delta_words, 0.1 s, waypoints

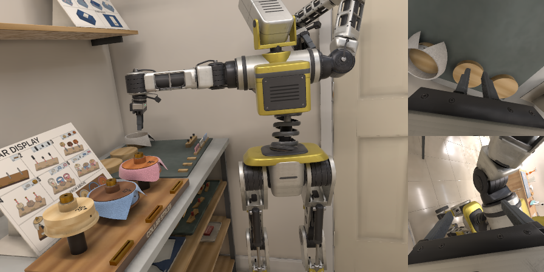R 430 75 1318, 18 65 -74, -25 -70 -67, 110. L -342 318 1484, -15 99 0, 0 0 -100, 26. Base. Camera 467, -3 26 97, 99 11 0

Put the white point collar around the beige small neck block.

R right 1 cw 1 L left 33 down 9 away 64 ccw 6 tipleft 2 B500500499
